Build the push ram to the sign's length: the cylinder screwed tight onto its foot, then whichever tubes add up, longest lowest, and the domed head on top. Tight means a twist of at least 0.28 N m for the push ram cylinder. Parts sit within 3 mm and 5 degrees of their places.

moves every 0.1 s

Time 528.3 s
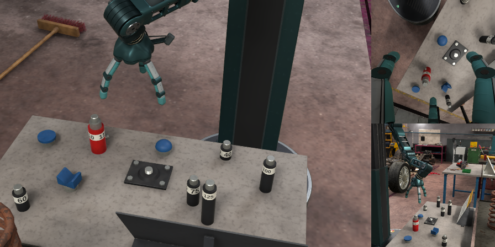C540 R472683498500600500486500401148t500416653i573542653m427542653e517611523

hold
B502500495
B506500482
B513500464
R499501500 B518499447
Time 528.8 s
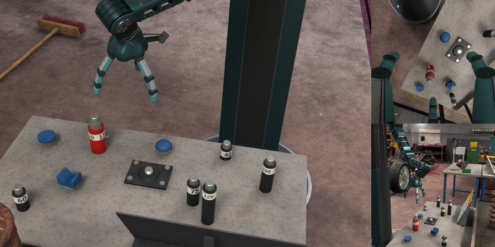C540 R466683501500600500479500402148t500416653i573542653m427542653e514611523

B522499436
R498501499 B524499432
R499500500 B524499434
B521499439
B517499450
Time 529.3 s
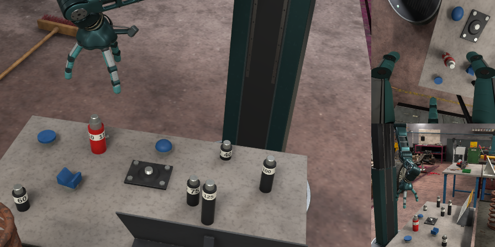C540 R446683514500600500457500410148t500416653i573542653m427542653e498611525

B511499467
B505500486
R502499499
R502499499
hold
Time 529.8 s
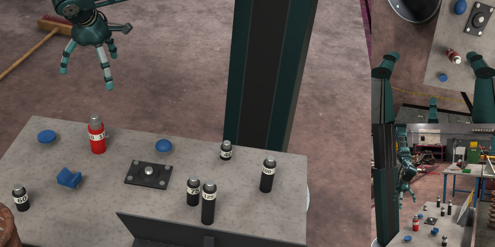C540 R444683517500600500453500411148t500416653i573542653m427542653e495611526

hold
hold
hold
hold
hold
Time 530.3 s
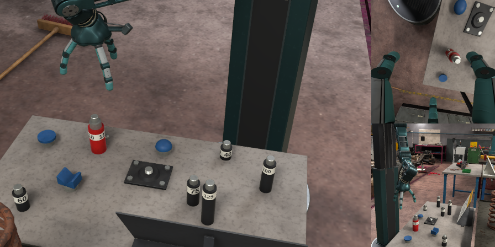C540 R443683517500600500454500411148t500416653i573542653m427542653e495611526

R501500500500494500500t500502500i498499500m502499500
R500500500500487500500t500508500i493496500m507496500
R500500500500479500500t500512500i490494500m510494500
R500500500500472500500t500511500i490494500m510494500
R501500500500462500500t500508500i491495500m509495500
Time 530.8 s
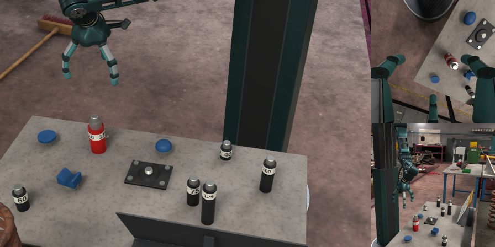C540 R443683517501600500487500401126t500428653i562536653m438536653e499615526

R501500500500455501500t500505500i491495500m509495500
R501500500500451501500t500505500i491495500m509495500
R500500501501452500500t500506500i491495500m509495500
R500500500501458500500t500507500i491495500m509495500
R501500500500467500500t500508500i496498500m504498500
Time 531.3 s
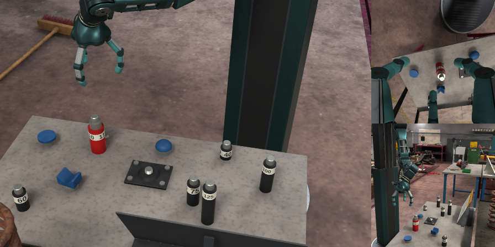C540 R443683517500600500563500423100t500438653i549528653m451528653e513624531

R503499498500479500500t500508500i496498500m504498500
R505498495500490500500t500508500i497498500m503498500
R508497488500493500500t500500499i494496500m506496500
R509495481500491500500t500512499i478487496m522487496
R506493473500488500500t500501500i500500499m500500499
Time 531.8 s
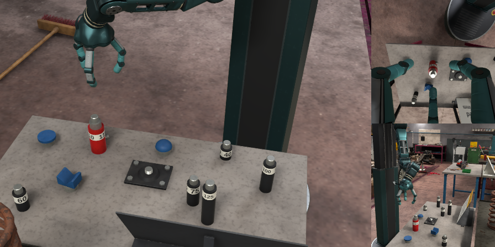C540 R447681511500600501579500439073t500449652i536521652m464521652e518627532

R501492467499486500500t500502500i504503500m496503500
R495494466499486500500
R491496470500488500500
R491499479500492500500
R493501487500495500500
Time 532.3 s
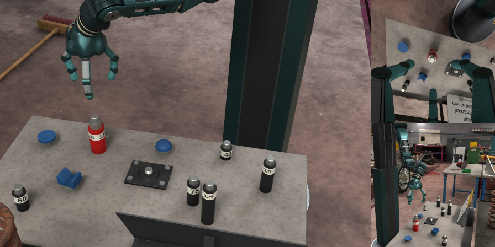C540 R444679496500600501590500456087t500448652i545526652m455526652e515624526

R497501494
hold
hold
hold
R500501500
R500505500e500505501
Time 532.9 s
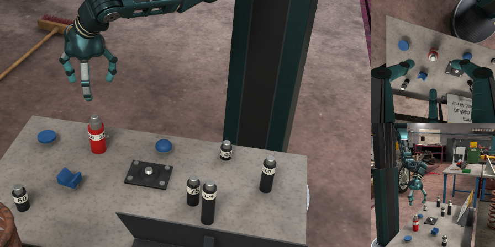C540 R443679495500600500590500457088t500448652i545526652m455526652e514623525

R500512500e500513501
R500520500e500520501
R500526500e500523501
R500528500e500523501
R500525500e500522501
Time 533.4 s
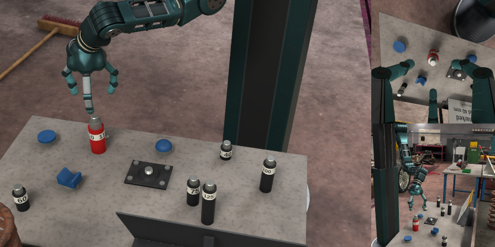C540 R444689495500600500590500457088t500448652i545526652m455526652e514632525

R500521500e500522501
R500519500e500522501
R500515500e500522501
hold
hold
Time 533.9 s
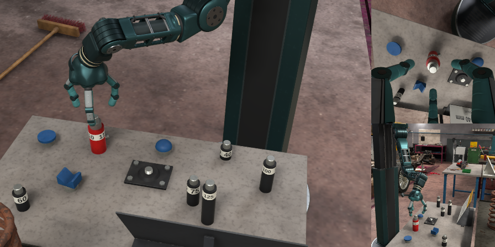C540 R443699495500600500590500457088t500448652i545526652m455526652e514643525

hold
hold
hold
R500513500t500503500i498499500m502499500
R500525500t500509500i493496500m507496500
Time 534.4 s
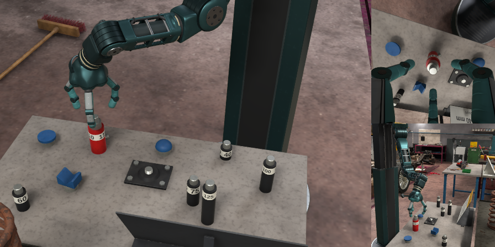C540 R443700495500600500590500457087t500448652i545526652m455526652e514642525

R500534500t500512500i490494500m510494500
R500537500t500512500i490494500m510494500
R501532500t500512500i490494500m510494500
R500523500t500512500i490494500m510494500
R500512500499499501500t500512500i489494500m511494500
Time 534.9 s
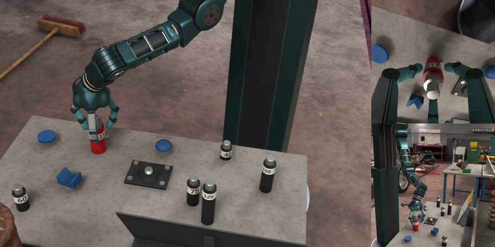C540 R444718495500600500590500457050t500468652i530517653m471517653e512641523

Rt500511500i489494500m511494500
Rt500504499i494497498m506497498
Rt500514494i483490491m518490491
Rt500526486i469482479m531482479
Rt500534480i462478471m539478470
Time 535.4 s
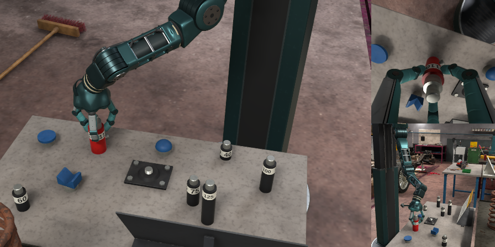C540 R443718495500600500591500458036t500474652i523513651m477513651e512641524

hold
Rm538478472
R500497500
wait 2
R500492500500499500500
R501488499500496500500
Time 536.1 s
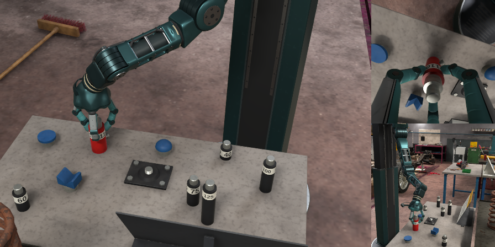C540 R444718495500600500591500458035t500474651i523513651m478513651e512642524

R507485495500491500500
R514483491500488500500
R520484486500485501500
R523487484500483501500
R525490484500482500500
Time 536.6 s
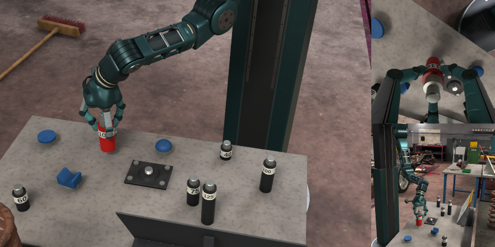C540 R453711489499600500599501483035t500474651i523513651m478513651e521646527

R523490484500482500500
R523492484500481500500
R523493484499481499500
R523493484499482499500
R523492484500482500500
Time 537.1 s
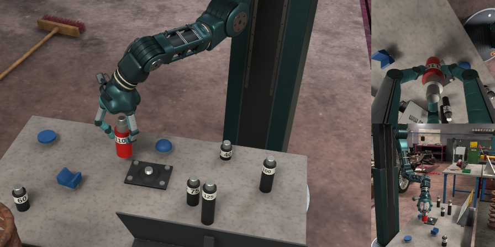C540 R463708482500600500599500513035t500474651i523513651m478513651e529649530

R524493484500482500500
R524493484499482500500
R523493485499482500500
R522494485500483500500
R519498487500484500500
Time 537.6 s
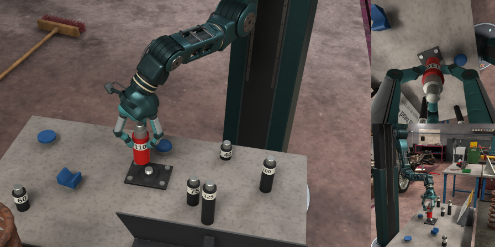C540 R477706473499600500588501547035t500474651i523513651m478513651e535651532

R515503489500486500500
R510507494500491499500
R504506497499495499500
R501503500499497500500
hold
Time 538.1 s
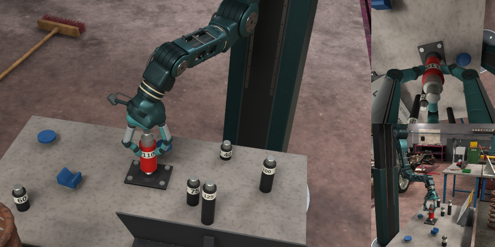C540 R480710470500600500581500558035t500474651i523513651m478513651e536651532

hold
hold
R499499501
R499501501
R500503501
R500503500i463477472m537478472
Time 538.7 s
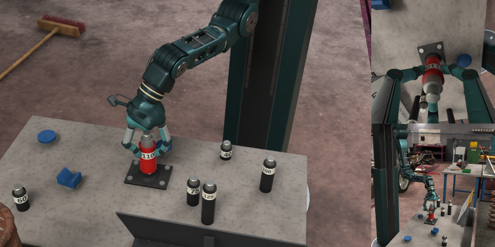C540 R480711471500600499581500558035t500474651i523513651m478513651e536651533

R500504501
R500502500i463477472m537478472
Ri463477472m537478472
R500498501i463477472m537478472
Ri463477472m537478472
Ri463477472m537478472
R500498501500501500500i463477472m537477472
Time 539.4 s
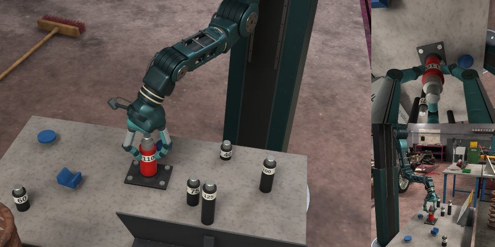C540 R480713471500600499581501558035t500474651i523513651m477513651e536651532

R500498501500506500500i463477472m537477472
R500498501500512500500i463477472m537477472
R500498501500520500500i463477472m537477472
R500498501500527500500i463477472m537477472
R500498501500534500500i463477472m537477472
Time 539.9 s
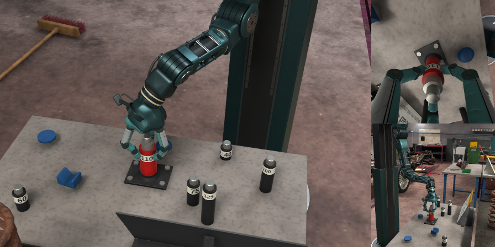C540 R480713471500600499592500539035t500474651i523513651m477513651e535651530

R500499501500539500500i464477472m537477472
R500499500500547500500i464477472m537477472
R500499500500554499500i464477473m537477473
R500499500500556499500i464477473m537477473
R500499500500556500500i463477473m537477473
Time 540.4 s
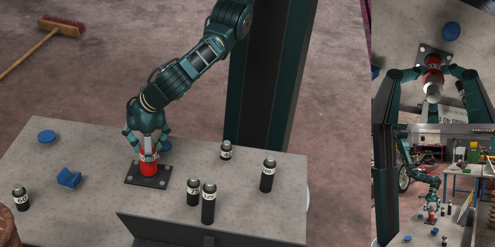C540 R480713471500600500587500451035t500474651i523513651m477513651e530646518

R500499500500557500500i463477472m537477472
R500499500500557500500i463477472m537477472
R500499500500556499500i464477473m536477473
R499499500500557499500i464477473m536477473
R499499500500557499500i464477473m536477473
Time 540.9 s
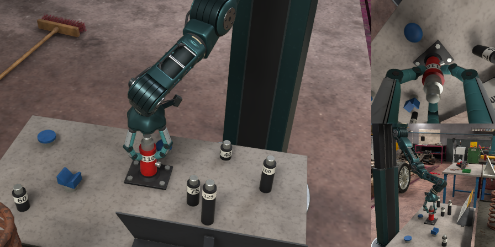C540 R480713471500600500503500400035t500474651i523513651m478513651e517633503

R499499500500557500500i463477473m536477473
R499499500500556500500i464477473m536477473
R499499501499557500500i464477473m536477473
R499499501499557500500i464477473m536477473
R499499501499557500500i464476473m536477473
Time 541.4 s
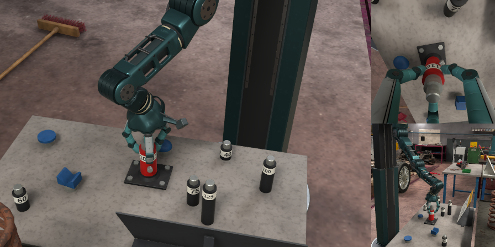C540 R480713471500600501422500437035t500474651i523513651m478513651e506628504

R499499501499557500500i464476473m536477473
R499499501499557500500i464476473m536477473
R499499501499557501500i464476473m536477473
R499499501500557501500i464476473m536477473
R499499501499558501500i464476473m536477473
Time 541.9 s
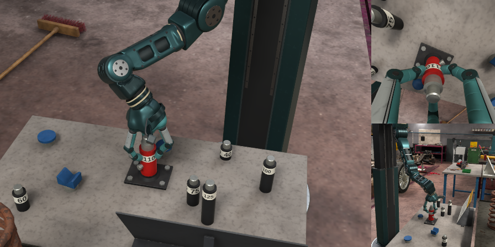C540 R480713471500600501409500542035t500474651i523513651m478513651e513640519

R499499501499558501500i464476473m536477473
R499499501499558501500i464476473m536477473
R499499501499557501500i464476473m536477473
R500499501499556501500i464476473m536477473
R500498501499553501500i464476473m536477473
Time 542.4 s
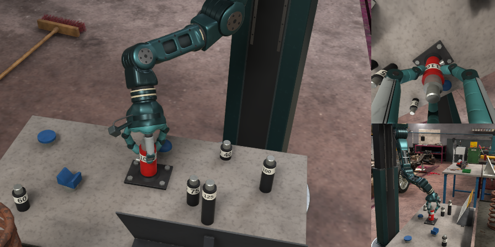C540 R480714470501600500489500599035t500474651i523513651m478513651e527649530

R500498501499544501500i464476473m536477473
R500498501500533502500i464476473m536477473
R500498501500524502500i464476473m536477473
R499498501500518501500i464476473m536477473
R499498501500511501500i464476473m536477473
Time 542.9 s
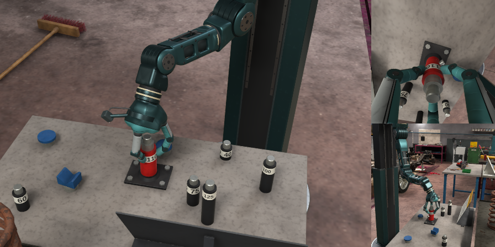C540 R480714470501600500545500589035t500474651i523513651m478513651e534651533

Ri464476473m536477473
Ri464476473m536477473
Ri464476473m536477473
R500497500500500500500i464476473m536477473
Ri464476473m536477473
Ri464476473m536477473
Ri464476473m536477473
Ri464476473m536477473
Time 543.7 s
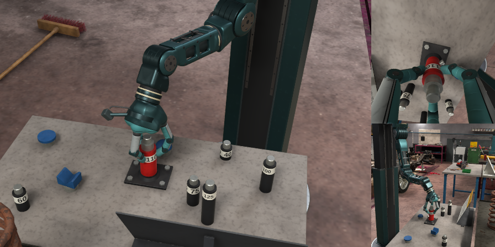C540 R480714470501600500548500588035t500474651i523513651m478513651e534651533

Rt500533480i464476472m536477472
Ri464476472m536477472
Ri464476473m536477473
Rt500531482i465477475m534477475
R500500501500499500500t500516493i482487491m518488491
R500500501500498500500t500499500i499500500m501500500
R500500501500496500500i501500500m499500500
R500501501500494500500t500499500i501501500m499501500
R500501501500489500500t500499500i501501500m499501500
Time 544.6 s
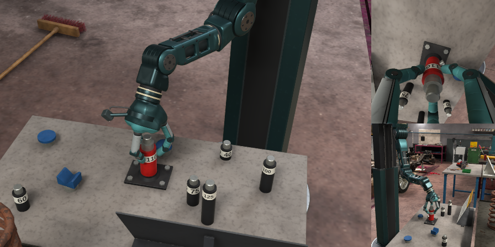C540 R480713471500600500544500590040t500472652i525514652m475514652e534651533

R500501501500483500500t500498500i502501500m498501500
R500501500500475500500t500494500i505503500m495503500
R500501500500467500500t500493500m494504500
R500500500500458500500t500495501i504502501m496503501
R500500500500450500500
